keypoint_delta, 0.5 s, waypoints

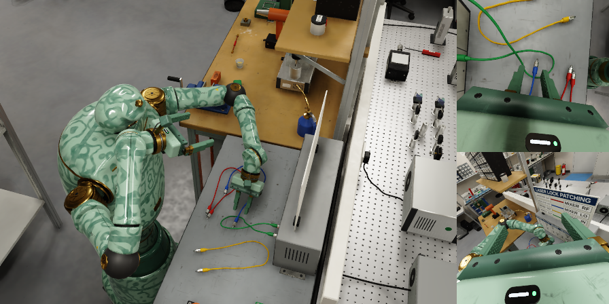R -101 910 900, 76 29 58, 58 8 -81, 110. L 26 1400 970, -24 84 -48, -91 -2 42, 34. Base. Camera 1475, -1 75 67, 100 1 0

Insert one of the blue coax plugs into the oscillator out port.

R500500500 L498517501496501507494500501
